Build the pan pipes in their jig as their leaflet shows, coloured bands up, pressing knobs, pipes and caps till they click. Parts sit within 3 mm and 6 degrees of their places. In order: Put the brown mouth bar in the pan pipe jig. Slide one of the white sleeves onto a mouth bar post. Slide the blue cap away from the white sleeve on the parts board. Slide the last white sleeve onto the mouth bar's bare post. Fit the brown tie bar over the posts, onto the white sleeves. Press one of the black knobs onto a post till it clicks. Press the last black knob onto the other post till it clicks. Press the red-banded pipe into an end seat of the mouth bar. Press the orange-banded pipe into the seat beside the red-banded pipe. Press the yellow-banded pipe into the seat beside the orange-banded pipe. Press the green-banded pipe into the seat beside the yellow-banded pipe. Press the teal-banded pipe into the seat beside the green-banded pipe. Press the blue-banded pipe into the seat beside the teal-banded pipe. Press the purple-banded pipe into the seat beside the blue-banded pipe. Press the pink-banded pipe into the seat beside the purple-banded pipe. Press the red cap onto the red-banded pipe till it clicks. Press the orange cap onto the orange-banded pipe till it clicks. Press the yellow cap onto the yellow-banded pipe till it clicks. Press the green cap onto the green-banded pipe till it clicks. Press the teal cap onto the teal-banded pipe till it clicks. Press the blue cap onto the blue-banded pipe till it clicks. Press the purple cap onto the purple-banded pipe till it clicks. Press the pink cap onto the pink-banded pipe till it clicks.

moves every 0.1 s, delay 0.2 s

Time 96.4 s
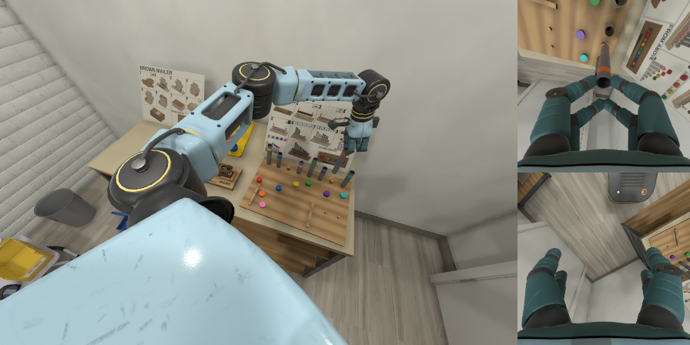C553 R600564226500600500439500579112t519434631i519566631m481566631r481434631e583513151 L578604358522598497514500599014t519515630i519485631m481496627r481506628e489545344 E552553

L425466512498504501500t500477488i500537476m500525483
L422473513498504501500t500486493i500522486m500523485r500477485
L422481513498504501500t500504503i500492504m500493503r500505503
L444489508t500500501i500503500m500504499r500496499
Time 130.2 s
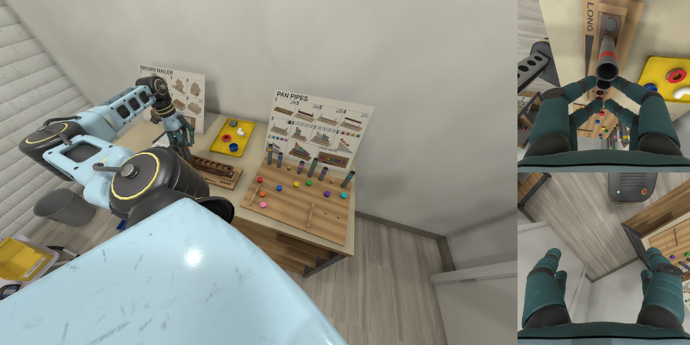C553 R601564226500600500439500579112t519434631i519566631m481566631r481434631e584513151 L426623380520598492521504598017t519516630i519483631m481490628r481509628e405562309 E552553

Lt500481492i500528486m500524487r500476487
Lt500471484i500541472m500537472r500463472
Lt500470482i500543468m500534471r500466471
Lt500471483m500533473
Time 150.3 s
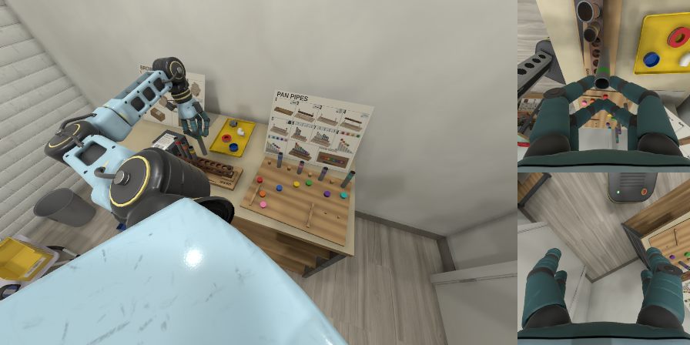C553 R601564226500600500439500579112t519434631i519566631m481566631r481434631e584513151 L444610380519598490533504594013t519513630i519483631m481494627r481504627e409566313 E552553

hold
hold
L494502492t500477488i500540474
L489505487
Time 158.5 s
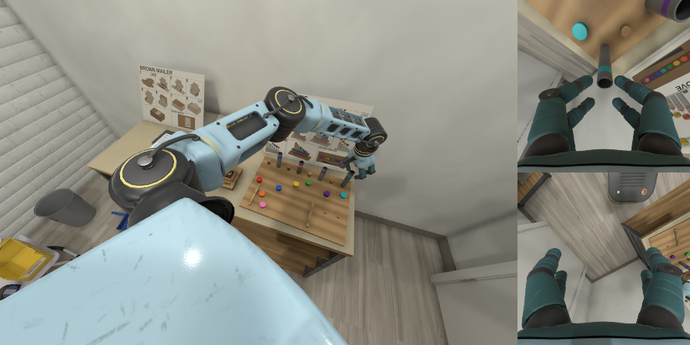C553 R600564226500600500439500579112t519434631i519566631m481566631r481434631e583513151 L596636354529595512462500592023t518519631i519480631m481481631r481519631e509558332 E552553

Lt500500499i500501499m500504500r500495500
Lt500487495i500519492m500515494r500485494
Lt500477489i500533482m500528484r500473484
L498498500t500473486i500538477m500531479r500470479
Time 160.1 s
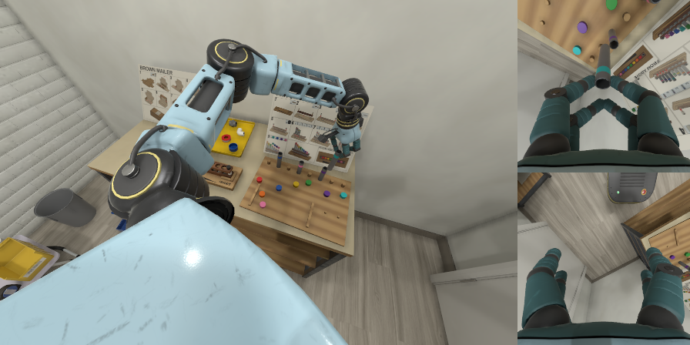C553 R601564226500600500439500579112t519434631i519566631m481566631r481434631e583513151 L568609359532594508474500597014t518514630i519484631m481495628r481505628e472541347 E552553

L420493511499515501500
L419496511499515502500
L419498511498516502500
L419500512498516502500
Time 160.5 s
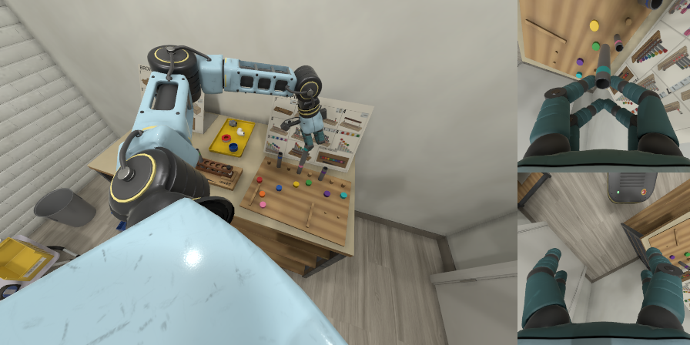C553 R601564226500600500439500579112t519434631i519566631m481566631r481434631e583513151 L544606363533594503489501599014t518514630i519484631m481495628r481505628e451544346 E552553

L420501512498516501500
L419502511499515501500
L419503512499514501500e460524466
L419505511499513502500e466524466
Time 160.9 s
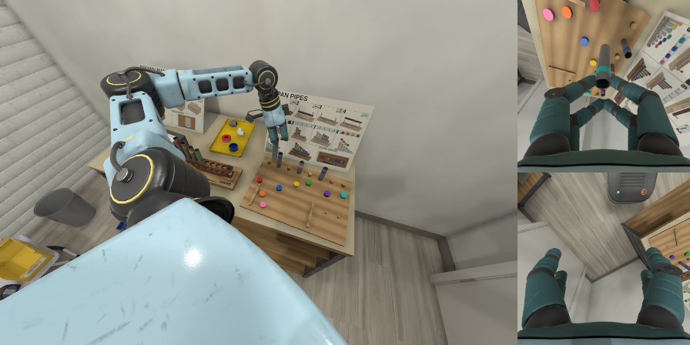C553 R601564226500600500439500579112t519434631i519566631m481566631r481434631e584513151 L512606368532595494511503599014t518514630i519484631m481495628r481505628e425554334 E552553

L420506511499512501500
L420507511499511501500
L420508511499510502500
L422509510e485510476
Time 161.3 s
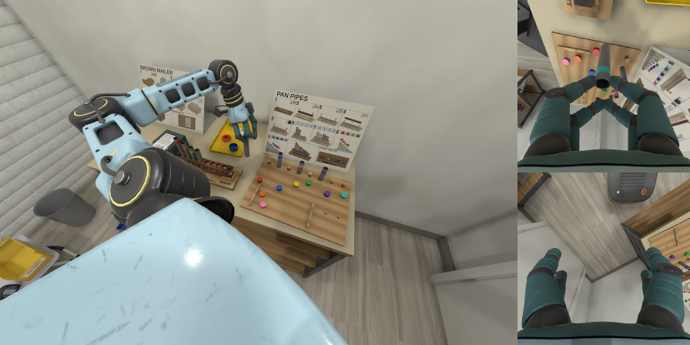C553 R601564226500600500439500579112t519434631i519566631m481566631r481434631e584513151 L484607372531595489526503597014t518514630i519484631m481495628r481505628e414562322 E552553

L428509509500504501500e489509481
L442509507
L459509505
L477509502
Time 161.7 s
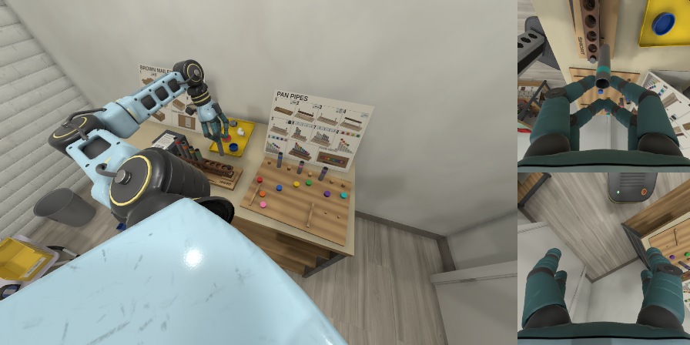C553 R601564226500600500439500579112t519434631i519566631m481566631r481434631e584513151 L461610376529595486533504594014t518514630i519484631m481495628r481505628e410564316 E552553

L490509500
L497508499
L499505499
L500502499500500501500
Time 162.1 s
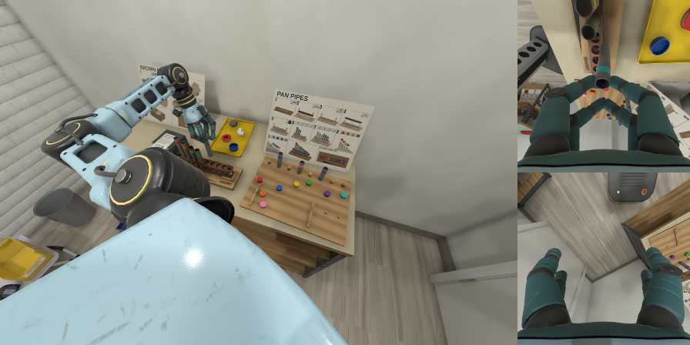C553 R601564226500600500439500579112t519434631i519566631m481566631r481434631e584513151 L450614377529595486533504594014t518514630i519484631m481495628r481505628e408565313 E552553

hold
L500500499
hold
hold
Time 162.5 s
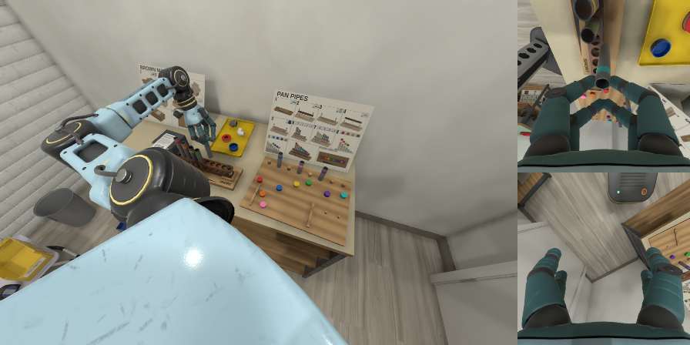C553 R601564226500600500439500579112t519434631i519566631m481566631r481434631e584513151 L450615377528595486533504594014t518514630i519484631m481495628r481505628e408565313 E552553

L494502492
L489505487501500500500
L488506485e493507483
L490505488
L494505492
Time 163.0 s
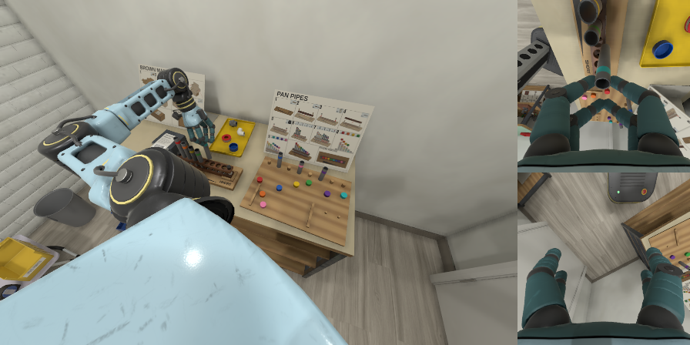C553 R601564226500600500439500579112t519434631i519566631m481566631r481434631e584513151 L448616375528595486533504594014t518514630i519484631m481495628r481505628e407566309 E552553

L497507496
L499508499
L500508499
L500505499
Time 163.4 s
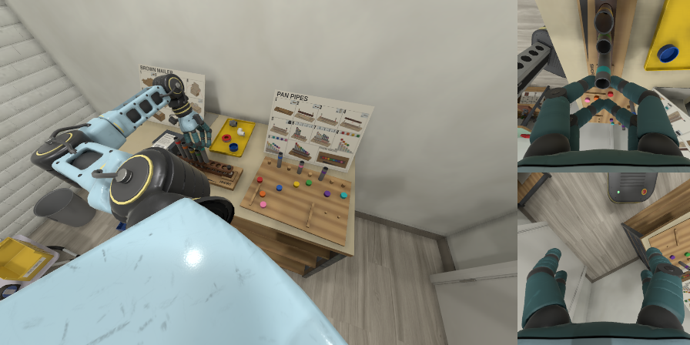C553 R601564226500600500439500579112t519434631i519566631m481566631r481434631e584513151 L446619373528595486533504594014t518514630i519484631m481495628r481505628e406567308 E552553

hold
hold
Lt500480491i500535480m500521487
hold
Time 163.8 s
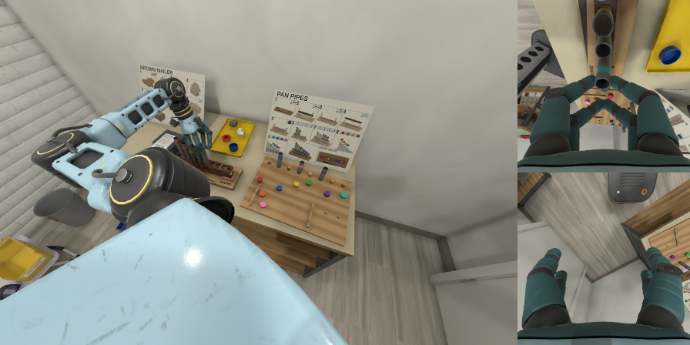C553 R601564226500600500439500579112t519434631i519566631m481566631r481434631e584513151 L446621373528595486533504594014t518514630i519484631m481495628r481505628e406567308 E552553

L500501499
L500507499
L500513499
L500518499e501504500
L499521499i500534480m500520487r500481488e501505499
L499519499e501505499
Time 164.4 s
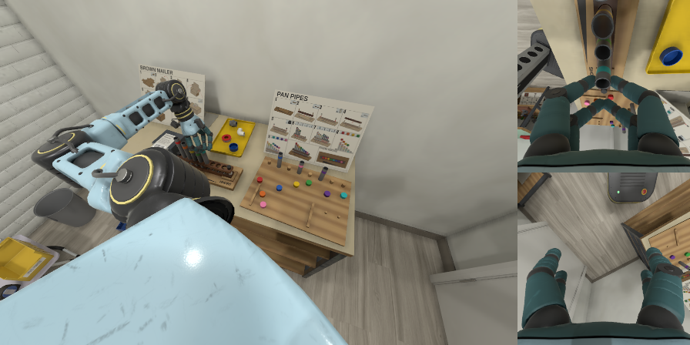C553 R601564226500600500439500579112t519434631i519566631m481566631r481434631e584513151 L446623373528595486533504594014t518514631i519484631m481495628r481505628e406567308 E552553

L499515498
L500509498
L500505499
hold
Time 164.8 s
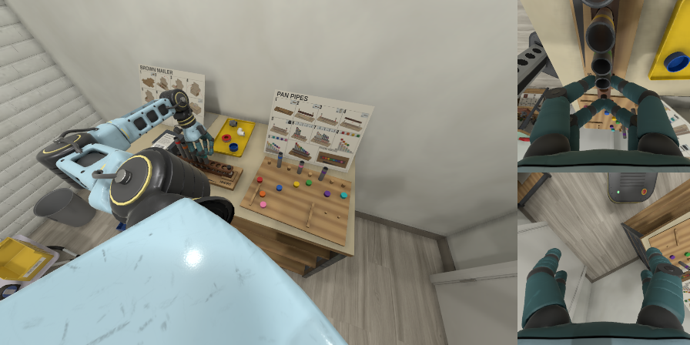C553 R601564226500600500439500579112t519434631i519566631m481566631r481434631e584513151 L446630373528595486533504594014t518514631i519484631m481495628r481505628e407569308 E552553

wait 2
L500500499t500490496i500519492m500510494r500490494
Lt500499500i500500499m500501500r500501500
Lt500502500i500498500m500498500r500502500
Lt500504500i500496500m500496500r500504500
Lt500507500i500495500m500490501r500508501
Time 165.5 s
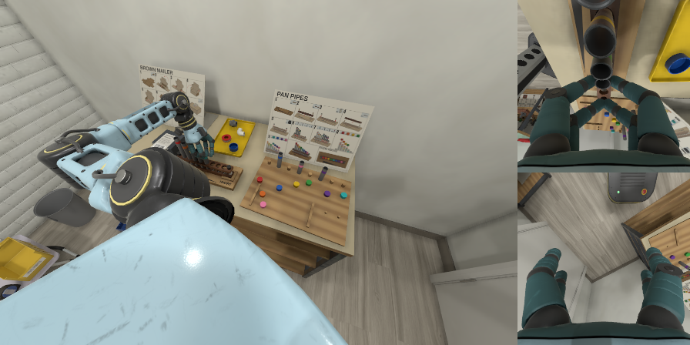C553 R601564226500600500439500579112t519434631i519566631m481566631r481434631e584513151 L446631373528595486533504594015t518514631i519483632m481495628r481507628e407569308 E552553

L500500499t500508500i500495499m500488502r500510502
Lt500504500i500498499m500489502r500510502
Lt500501500m500492502r500507502
L499499498500502500500t500499500i500501500r500505501
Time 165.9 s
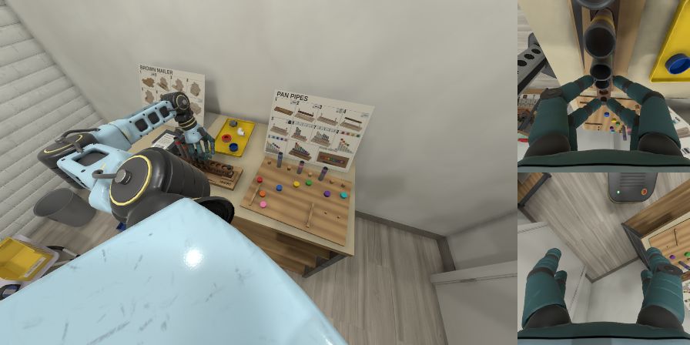C553 R601564226500600500439500579112t519434631i519566631m481566631r481434631e584513151 L446632373528595486533504594027t518521631i519478632m481487629r481513629e407569308 E552553

L499498498500505500500m500497501r500503501
L498498497500508500500
L498498497500510500500
L498498497500509500500
